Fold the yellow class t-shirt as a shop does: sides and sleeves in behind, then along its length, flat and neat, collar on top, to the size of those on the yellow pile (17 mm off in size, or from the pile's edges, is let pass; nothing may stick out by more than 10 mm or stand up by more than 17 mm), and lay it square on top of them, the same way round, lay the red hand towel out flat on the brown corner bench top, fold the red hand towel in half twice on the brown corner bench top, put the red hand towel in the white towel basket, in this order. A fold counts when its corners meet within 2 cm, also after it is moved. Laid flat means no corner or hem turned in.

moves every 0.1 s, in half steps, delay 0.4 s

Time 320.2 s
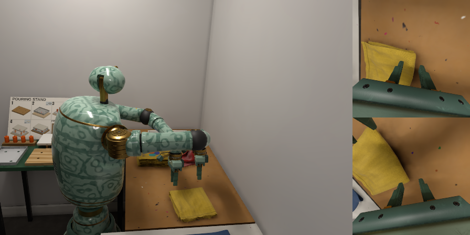C519 R545700576505598483496517599040e532618519 L514700563504598483472517594041e468636628

R498500486499488502500
R498500490500492500500
R498500495500496500500
R499498497499498502500
hold
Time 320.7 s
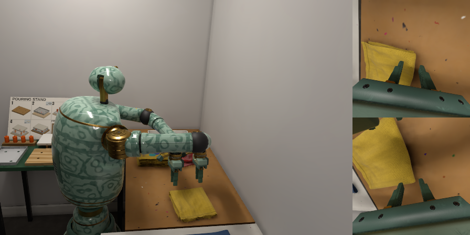C519 R545701570505598483477518596040e532618514 L514700563504598483472517594041e468636628

R500498500500500500500
hold
R500500500 L498500499
R500506500 L498506499
R498514499 L500512500
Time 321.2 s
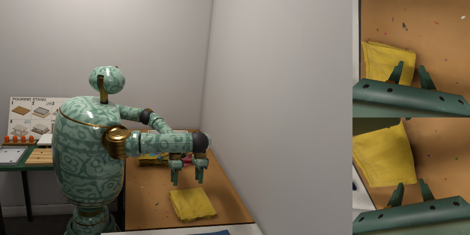C519 R545700569505598483472518594040e532618512 L514700563505598483472517594041e468636628

R497522501 L500522500
R499528502500500500503 L498528499
R500530500 L498530499
R500528500 L500528500
R498526499 L500526500
R497522501 L498522499
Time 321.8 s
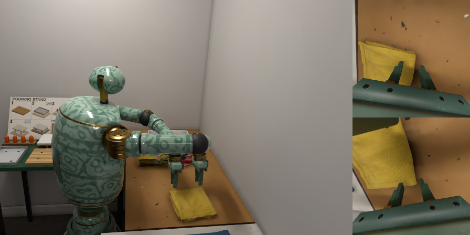C519 R545705569505598483472518594043e532620513 L514705563504599483472517595041e468639627

R497520501 L498520499
R500518500 L500518500
R501514498 L500516500
R500512500 L498512499
R498512499 L498510499
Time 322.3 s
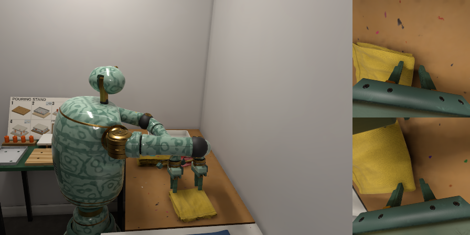C519 R545712569505598483472518594043e532624514 L514711562504599483473517595041e467642626

R498508499 L500508500
R500506500 L500508500
R500508500 L500506500
R498508499 L498504499
R498508499 L498504499
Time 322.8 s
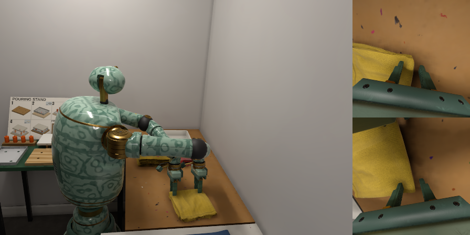C519 R545715569505598483472518594043e532627515 L514715562504598483472517595041e467645625

L500504500
L500504500
R500508500
hold
hold
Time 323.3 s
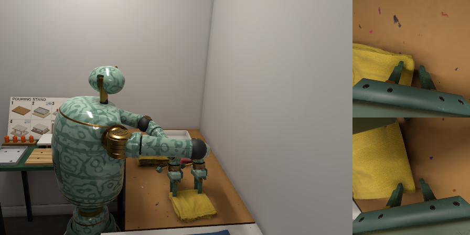C519 R545716569505598483472518594043e532627516 L514716562505598483473517595041e466646625

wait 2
R499506497500500500495 L501504498498500499497
R500504496498500499491 L502502496495500497500
R500504496496500498500 L500502496494500499496
R500506496495500497495 L502502496494500499492
R501506494495500497500 L503502495492500498500
R500506496494500499495 L503502495493500496496
R503506495492500498500 L503502495493500496500
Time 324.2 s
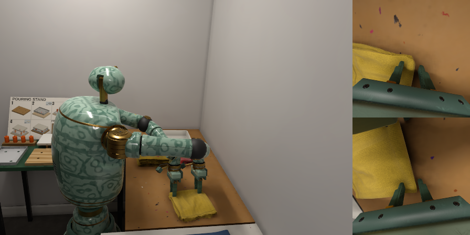C519 R545716569505598481473520594035e532627516 L514716562506598482473519594038e466646625

R503506495492500498495 L502502496490498497494
R501506494490500497500 L502502496488498496500
R501506494487500496497 L503502495487500496497
R501506494487500496500 L504502496487500496500
R501506494487500496495 L504502497486500497497
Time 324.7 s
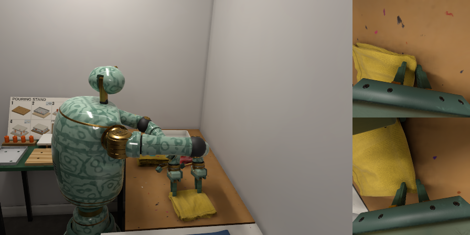C519 R545716568507596474473527593026e532626520 L514716561508597475473526593027e465648628

R502506492487500496500 L502502496486500497500
R502506492487500496495 L502502496487500496496
R503506490488500496500 L503502495487500496500
R502506492490500497496 L503502495490500497496
R502506492494500499500 L503502495
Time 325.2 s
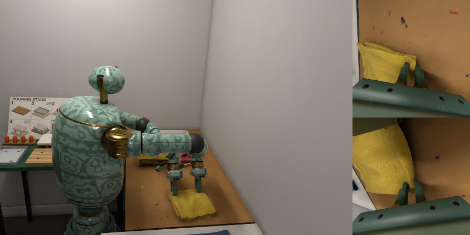C519 R545716567511592463474539588017e530626528 L514716560511592463474539588017e461653633

R502504492 L502500496498500499500
hold
L501502498
hold
hold
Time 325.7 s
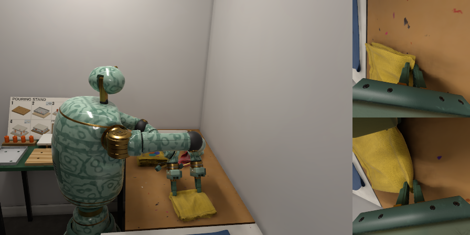C519 R546716566513589455475546585012e529626532 L515716559513588455475547585011e460655635

L500502500500500500496
L500502500500500500509
hold
hold
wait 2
R500502496500500500496 L499500497500500500504
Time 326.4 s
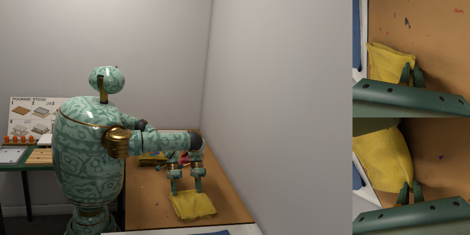C519 R546716566513588455475547585012e529626531 L515716559513588455475547585011e460656635

R501502494 L500498496
R501502494
hold
R499504497500500500497
hold
R501502498 L501500498
L500498500
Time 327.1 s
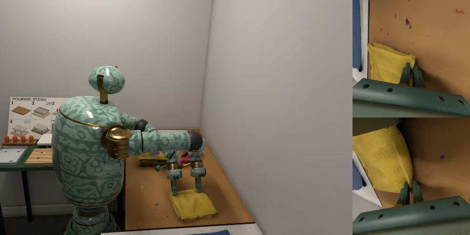C519 R546716565513588455475547585010e529626531 L515716558514588454475548584009e460655635

R499498497 L500494500
R499494497 L500492500
R501492498 L500490500
R501490498 L500486500
R499486497 L501482498502500501500
R500482496502500501500 L499480497
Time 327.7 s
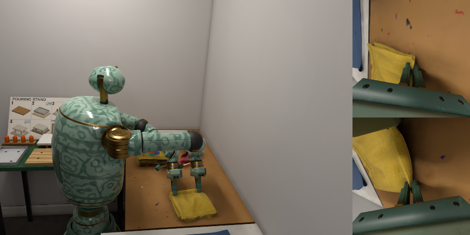C519 R546715565513588455475547585008e529625531 L515715558514588455475547585008e460655635

R500476496504500500500 L500478496504500502500
R500474496504498500500 L500474496506500501500
R500472496505500503500 L500472496506500501500
R499472497505500503500 L499470497505502503500
R498470499506500501500 L498470499505502503500
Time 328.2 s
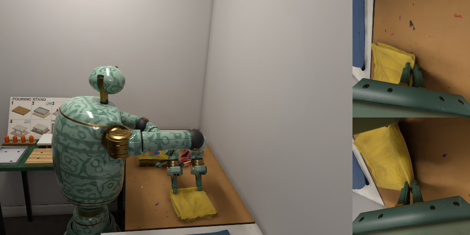C519 R546711564513589456475546585008e529623529 L515711558513589456475546585008e461653635

R500466500508500502500 L497468501508500502500
R500464500508500502500 L497464501510500503500
R499462502508500502500 L498462499510500503500
R497466501510500503500 L498466499510500503500
R497468501510500503500 L497470501510502503500
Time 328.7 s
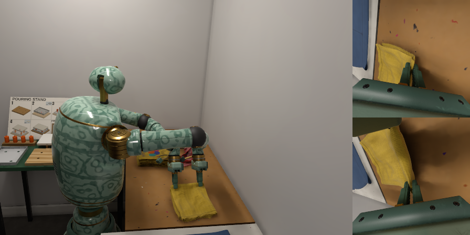C519 R546703564511591461474540588008e531617524 L515703557511591461474541588008e464646634

R498476499 L497476501507502504500
R500484500504500502500 L499482502504500502500
R500492500
hold
hold
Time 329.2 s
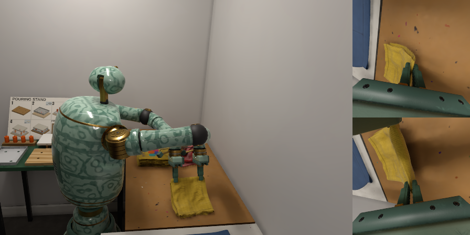C519 R546694564509595469473532591008e531611517 L515694558509595469474532591008e467637632

hold
hold
hold
hold
hold
L498498499
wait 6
R499492502502500501500 L500492500502500501500
R498484504504500500500 L499484502504500500500
R496472503506500501500 L496474503506500501500
R496462503506500501500 L496464504505500503500
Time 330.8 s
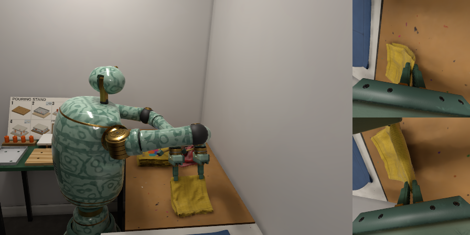C519 R546693564509595470473531591008e531610515 L515692558509595470473531591008e467635631

R497454505506500501500 L497456505508502502500
R496452507508500502500 L496454507510502503500
R496454507509500504500 L495454506509500504500
R496454507507500504500 L496454507507500504500
R496456507508500502500 L496456507508500502500
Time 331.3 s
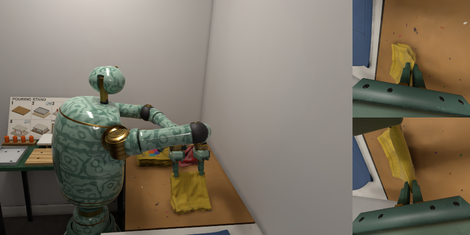C519 R546687565508596474473527593008e531607513 L515686559508596474473527592008e468631631

R496456507508500502500 L496458509508500502500
R496456507508500502500 L496458509510500503500
R496456509508500502500 L496458509510502503500
R496458509508500502500 L496458509508502502500
R496458509507500504500 L496460509508500502500
